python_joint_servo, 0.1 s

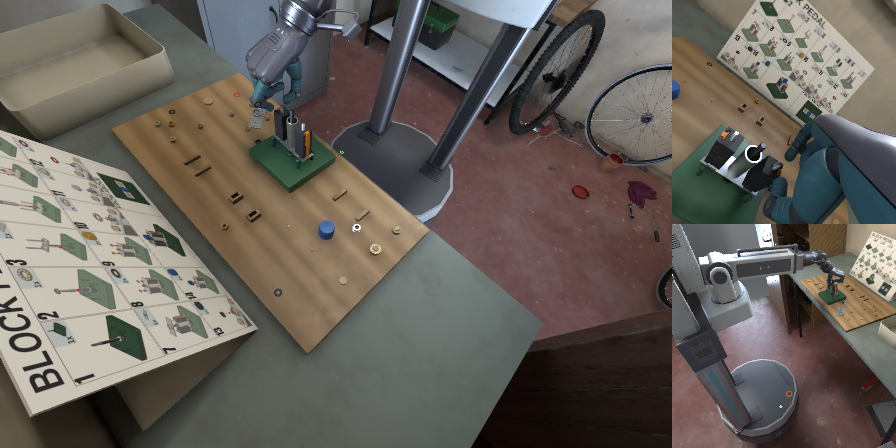R joints 9 81 21 -3 -44 6, 650 -90 925, 1 0 -100, 97 -23 1, 7, tips 18 29 104, 18 67 105, 6 34 81, -8 28 71, -18 31 63. Torso joints 705. Base. Camera 1005 237 1325, -46 -21 -86, -57 82 11
arm.servo_j([0.163, 1.410, 0.021, -0.054, -0.760, 0.099])
arm.gripper.move(0.007)
arm.move_thumb(0.018, 0.029, 0.104)
arm.move_index(0.018, 0.067, 0.105)
arm.move_middle(0.006, 0.034, 0.081)
arm.move_ring(-0.008, 0.028, 0.071)
arm.move_little(-0.018, 0.031, 0.063)
torso.move(0.705)
base.move(0.000, 0.000, 0.000)

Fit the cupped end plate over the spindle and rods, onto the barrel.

arm.servo_j([0.178, 1.411, 0.018, -0.079, -0.763, 0.140])
arm.gripper.move(0.013)
arm.move_thumb(0.017, 0.025, 0.105)
arm.move_index(0.017, 0.070, 0.105)
arm.move_middle(0.006, 0.035, 0.084)
arm.move_ring(-0.008, 0.029, 0.074)
arm.move_little(-0.018, 0.032, 0.068)
